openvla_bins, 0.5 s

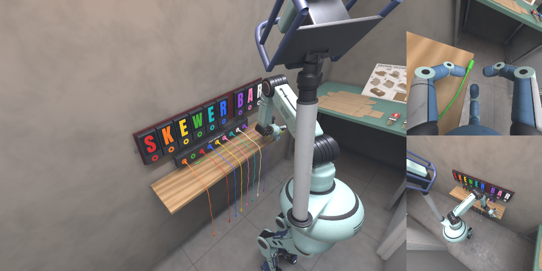R 571 -30 1411, 73 5 69, 55 55 -63, 36, tips 0 -26 133, 22 13 133, -22 13 132. Base. Camera 1661, -10 -82 -56

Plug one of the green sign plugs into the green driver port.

133 129 133 128 125 123 64 128 128 128 128 128 128 128 128 128 128 128 128
